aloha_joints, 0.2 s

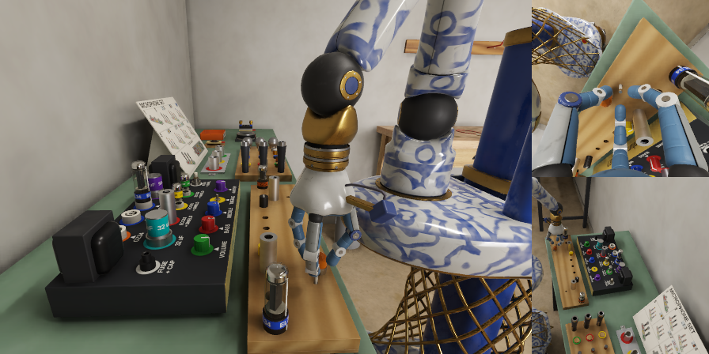R joints -67 23 -31 126 20 37 17, 336 231 69, -1 -1 -100, 100 8 -1, 27, tips 0 -22 146, 18 10 147, -19 11 147. Torso joints 554. Base. Camera 435 577 318, -5 -95 -32, -100 5 1
[-1.172, 0.404, -0.541, 2.191, 0.341, 0.639, 0.304, 0.19, 0.000, -0.022, 0.146, 0.018, 0.010, 0.147, -0.019, 0.011, 0.147, 0.554, 0.000, 0.000, 0.000]

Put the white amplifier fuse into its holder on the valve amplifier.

[-1.169, 0.402, -0.540, 2.194, 0.344, 0.638, 0.301, 0.19, 0.000, -0.021, 0.147, 0.018, 0.010, 0.146, -0.019, 0.011, 0.147, 0.554, 0.000, 0.000, 0.000]
